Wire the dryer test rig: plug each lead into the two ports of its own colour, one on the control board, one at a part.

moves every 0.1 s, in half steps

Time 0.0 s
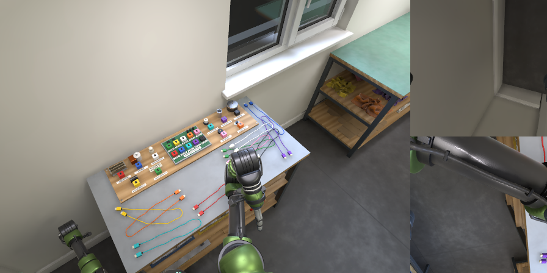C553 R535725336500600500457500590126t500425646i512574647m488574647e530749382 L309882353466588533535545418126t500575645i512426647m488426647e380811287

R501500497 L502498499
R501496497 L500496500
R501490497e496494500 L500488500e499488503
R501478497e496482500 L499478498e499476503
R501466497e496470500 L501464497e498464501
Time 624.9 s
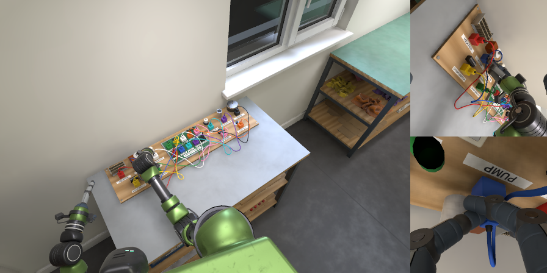C553 R409788425454585526461507408000t500500640i512495640m488519647e479763329 L381744352492562578514423563126t500575645i512426647m488426647e414775237

R501506497t500517489i500494496m500471488
R503506496t500497500i500511503m500487496
Rt500481505i500523506m500499499
Rt500478505i500523505m500501499
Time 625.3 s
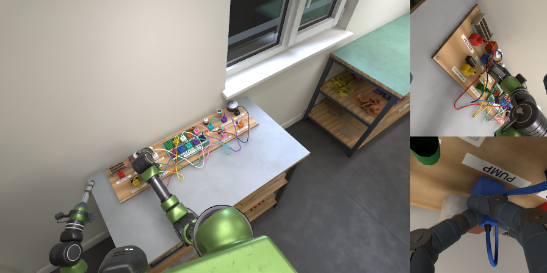C553 R408788425455586525462507408000t500497641i512498641m488519647e479763329 L380744352492562578514423563126t500575645i512426647m488426647e414775237

Rt500481505
Rt500491502i500522507
Ri500523507
Ri500525508m500496499
R499510494i500527508
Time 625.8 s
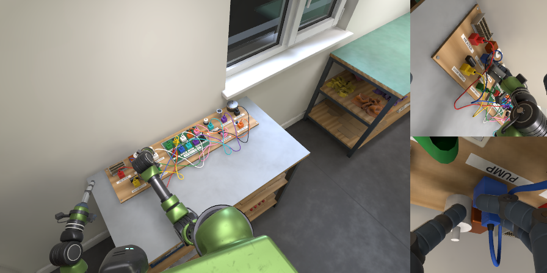C553 R409787426456586526461508408019t500479646i512507641m488524647e479763330 L381744353492562578514424563126t500575645i512426647m488426647e414775237

Ri500530509m500494499
R498510492i500532509m500493498
Ri500534509
R496510491i500537508m500492497
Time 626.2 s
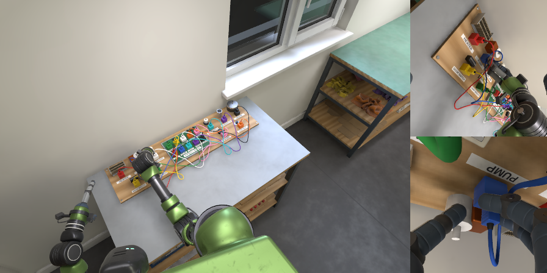C553 R409787426456586526461508408020t500479646i512509642m488524648e479763329 L381744353492562578514424563126t500575645i512426647m488426647e414775237

R493508490i500539508m500491497
Ri500541508
R490506489i500543508m500490497
Ri500510501
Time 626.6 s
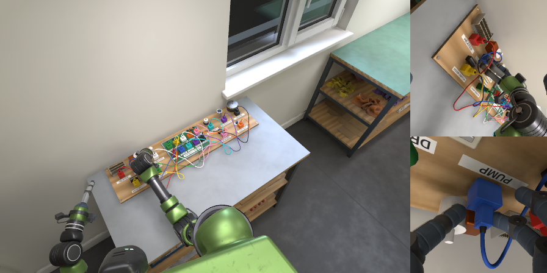C553 R408788424456586525462507408035t500479646i512547650m488517645e479763329 L380744353492563578514424563126t500575645i512426647m488426647e414775237

R496494495i500482498
Ri500473497m500498500
Ri500477496m500499500
Ri500489497m500501500
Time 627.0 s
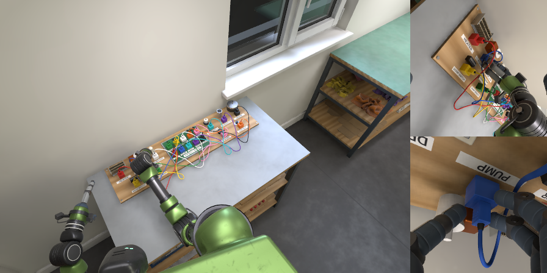C553 R408788424456586525461507408022t500479646i512521647m488515645e479763329 L381744352492562578514424563126t500575645i512426647m488426647e414775237

Ri500496499m500502501
Rm500504501
Rm500504501
R502494499
R504488498m500502501
R507476497
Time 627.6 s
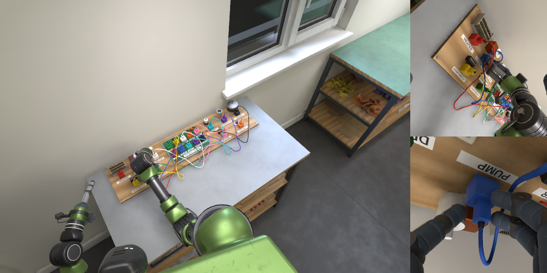C553 R408787424456586525461507408023t500479646i512520647m488519646e479763329 L381744353492563578514424563126t500575645i512426647m488426647e414775237

R512462492
R517450490500502496500
R521444488499504489500
R535438490498508481500
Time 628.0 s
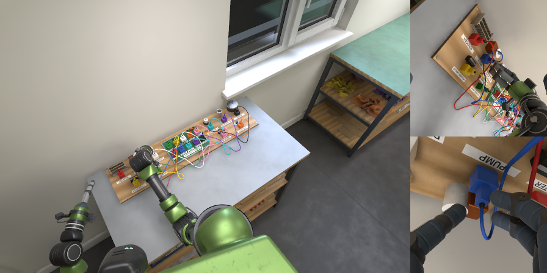C553 R411779422459587526460509409024t500479646i512520647m488520647e478763329 L381744353492562578514424563126t500575645i512426647m488426647e414775237

R557432491497512475500
R582430495495514471500t500492500i500508500m500508500
R599436495494516469500t500484500i500516500m500516500
R609442497494516469500t500476500i500524500m500524500
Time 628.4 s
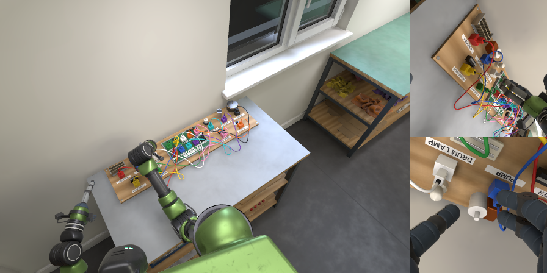C553 R425768422476593527455513412043t500469646i512529647m488529647e477761332 L381744353492562578514424563126t500575645i512426647m488426647e414775237

R612448498497516470500t500473500i500527500m500527500
R615450499497514470500t500472500i500528500m500528500
R615450499495514471500t500479499i500522499m500522499
R615450499495514471500t500488499i500513499m500513499
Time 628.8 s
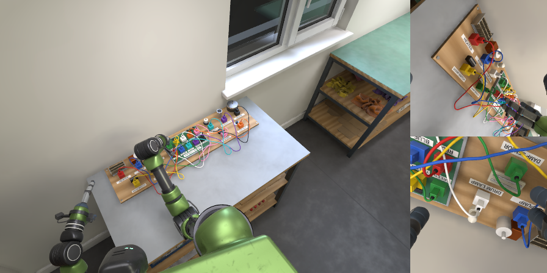C553 R444759422494596526450519415104t500439646i512560647m488560647e479760335 L381744353492562578514424563126t500575645i512426647m488426647e414775237

R614452497496514473500
R614454497496514473500
R614454497494514474500
R613452500496516473500
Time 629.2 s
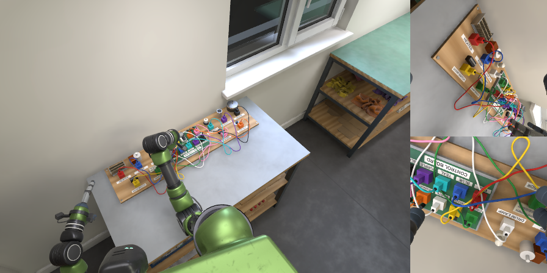C553 R464752422510597523447525419109t500436645i512563647m488563647e481759338 L381744353492562578514424563126t500575645i512426647m488426647e414775237

R613452500496516473500
R605456497497514475500
R591462497497512479500
R572470497497508484500
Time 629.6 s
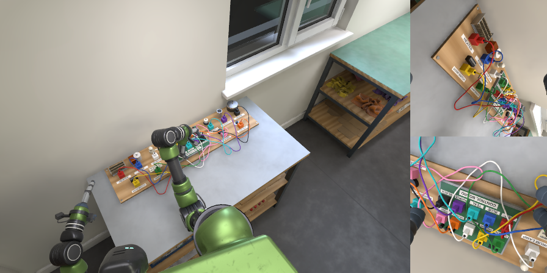C553 R481745422525595520445531423109t500436645i512563647m488563647e484758342 L381744353492563578514424563126t500575645i512426647m488426647e414775237

R554476497498506486500
R536484496498504490500
R519490498
hold
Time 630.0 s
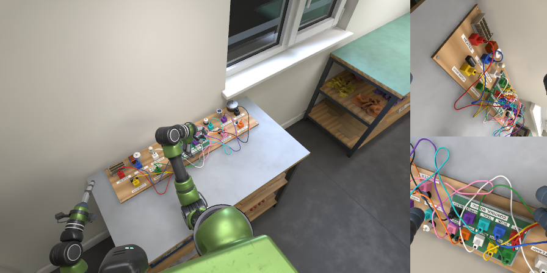C553 R487742421530594518445533423109t500436645i512563647m488563647e485758343 L381744353492563578514424563126t500575645i512426647m488426647e414775237

hold
hold
hold
hold
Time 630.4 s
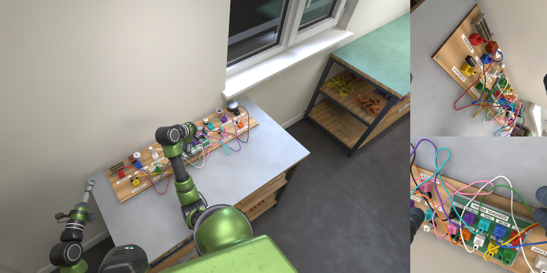C553 R487742421530594518445533424109t500436645i512563647m488563647e485758343 L381744353492563578514424563126t500575645i512426647m488426647e414775237

hold
hold
hold
hold
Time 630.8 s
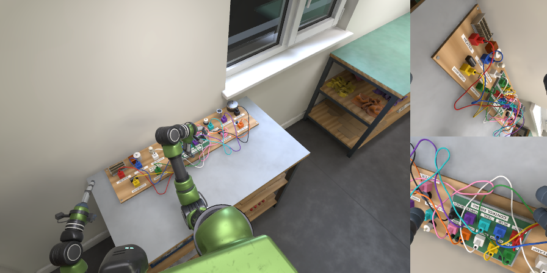C553 R487742421530594518445533424109t500436645i512563647m488563647e485758343 L381744353492563578514424563126t500575645i512426647m488426647e414775237

done
